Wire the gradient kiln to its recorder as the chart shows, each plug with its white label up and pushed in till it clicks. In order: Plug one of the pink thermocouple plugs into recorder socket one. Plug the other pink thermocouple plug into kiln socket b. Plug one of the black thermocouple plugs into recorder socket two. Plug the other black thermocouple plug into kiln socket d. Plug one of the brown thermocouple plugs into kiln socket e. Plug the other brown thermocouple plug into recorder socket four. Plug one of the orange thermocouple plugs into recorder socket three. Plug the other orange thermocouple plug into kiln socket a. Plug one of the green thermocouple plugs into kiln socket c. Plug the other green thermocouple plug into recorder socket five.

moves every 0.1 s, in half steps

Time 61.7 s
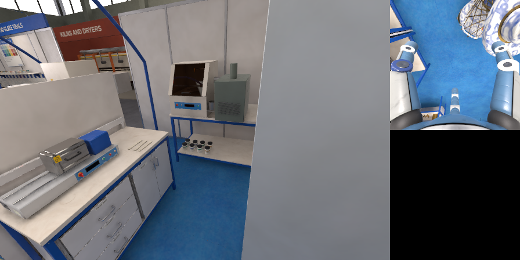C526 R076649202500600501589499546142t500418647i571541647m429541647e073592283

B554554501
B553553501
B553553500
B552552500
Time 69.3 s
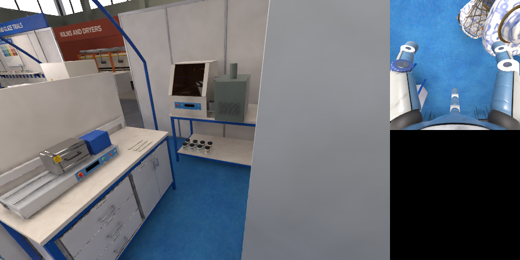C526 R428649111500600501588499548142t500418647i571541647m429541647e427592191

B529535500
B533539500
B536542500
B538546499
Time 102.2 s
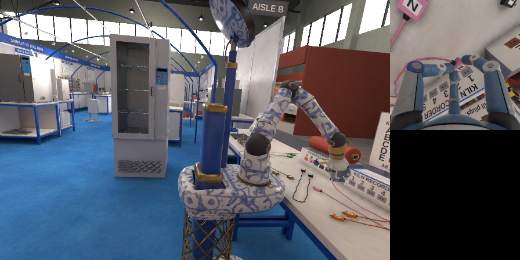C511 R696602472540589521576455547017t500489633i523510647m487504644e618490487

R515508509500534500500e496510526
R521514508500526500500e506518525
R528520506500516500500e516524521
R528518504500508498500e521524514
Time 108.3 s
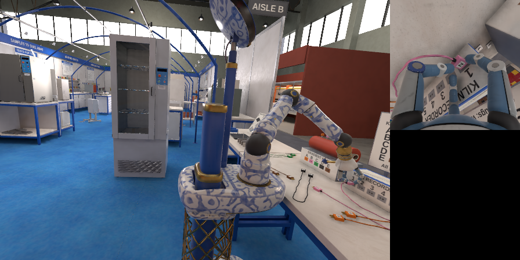C511 R711603474542590513586456526032t500490633i528515646m472512644e626500495

R470468496500482500500i500501500m507501502
R474478496498472500500m507499501
R478486494498466500500m505499501
R478488494500462500500
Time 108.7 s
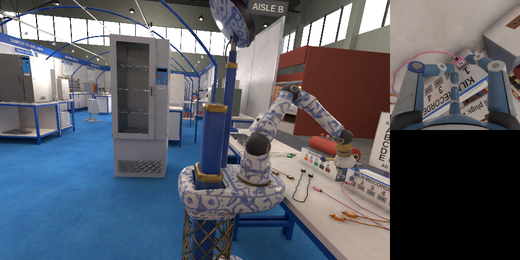C511 R706599473539590520579456544028t500490633i528516646m479512647e622494489

R476490494500462500500
R476494494500464500500e504492478
R474496494500464500500e505494482
R474498494500462500500e506496480
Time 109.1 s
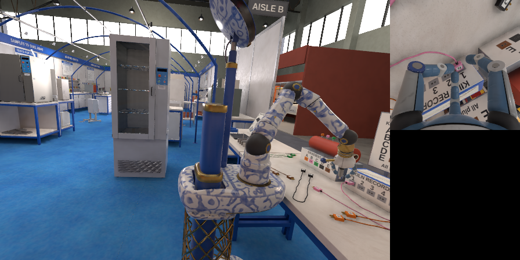C511 R701598472533590529566456561028t500490633i528516646m480511647e623492484

R476498494500462500500
R476500494500464500500
R476502494500464500500
R475504492500462500500
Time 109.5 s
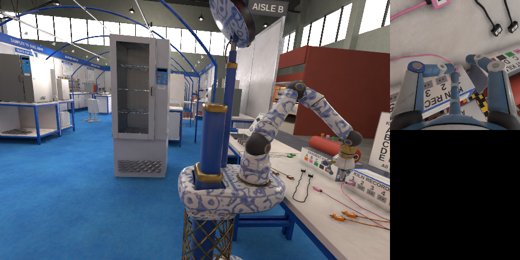C511 R695598471524590538544456578027t500490633i528516646m480511647e624491479

R477504492500462500500
R476504494500464500500
R476506494500464500500e515508493
R474506494500462500500
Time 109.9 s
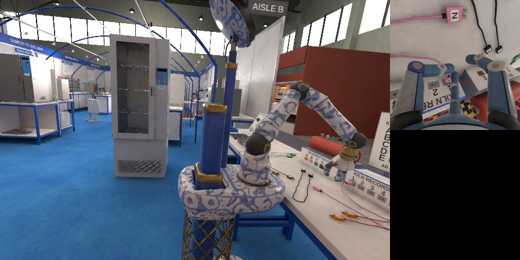C511 R689599470513589543521455587027t500490633i528516646m480511647e626492476

R476508494500462500500
R476508494502464500500
R476508496502464500500
R476508496500462500500
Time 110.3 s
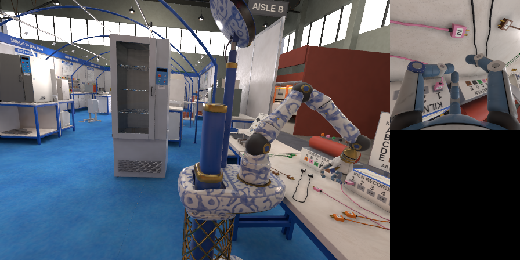C511 R684600469503589546499454589027t500490633i528516646m480511647e629493474

R478508496500462500500
R478510496500464502500e514512501
R478510496500464500500e514512503
R478510496500464500500
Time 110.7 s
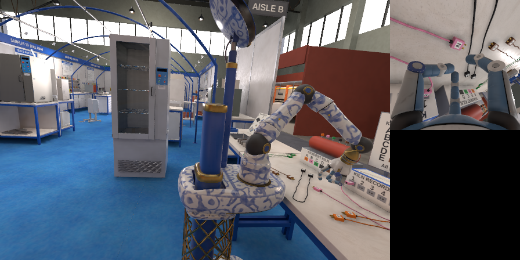C511 R679602468489589544472454585027t500490633i528516646m480511647e632495474

R480508496500468500500
R484508497500474500500
R488506499500482500500
R492504499500488500500
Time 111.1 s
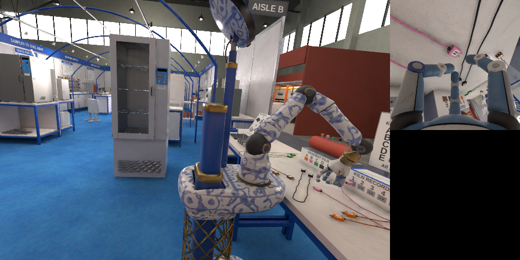C511 R676604468482589542459454579027t500490633i528516646m480511647e633496473

R496502500500492500500
hold
hold
R500502500
R500508502500502500500
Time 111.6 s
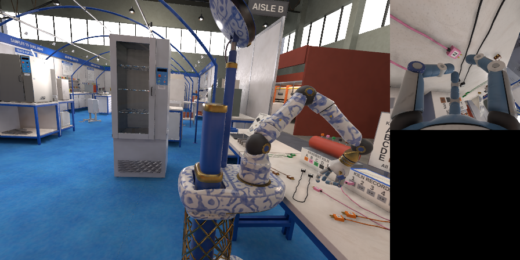C511 R675604468480589541456454577027t500490633i528516646m480511647e634496473

R498518504
R498526504500502502500
R498532504500504502500
R500538504e517522507
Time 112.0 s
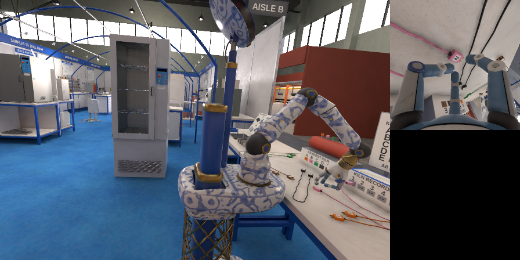C511 R675610469480589542458454578027t500490633i528516646m480511647e636499474

R500536502e517522507
R500530502e514516503
R500520500e510510501
R500512500e506506500
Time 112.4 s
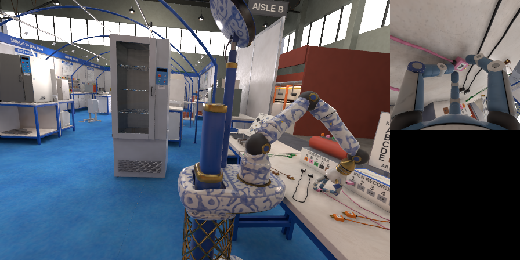C511 R675616469480589542458454578027t500490633i528516646m480511647e639503475

Re502502500
hold
hold
Ri492496502m510494499
Ri485491495m516491492
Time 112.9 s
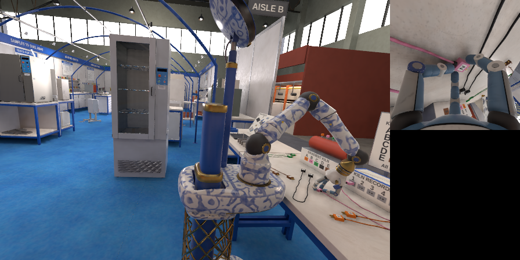C511 R675617469481589542458454578027t500490633i528516646m480511647e639503475

Ri483490493m516491491
Ri483491492m517492490
Ri482494492m518496490
Ri481496492m519498490
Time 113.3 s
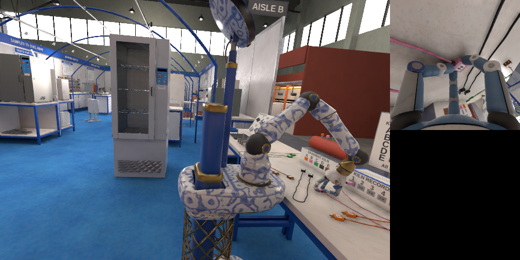C511 R675617469481589542458454578017t500490633i523510646m487503644e639503475

hold
hold
Ri481495492
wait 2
R500490504500502500500
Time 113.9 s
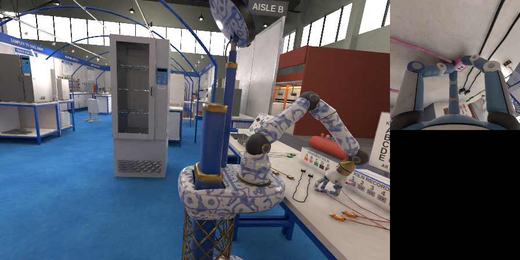C511 R675617469481589542458454578017t500490633i523510646m487503644e639503475

R497478512
R496460524500506500500
R495448536500514500500
R493444560500524500500e444456522
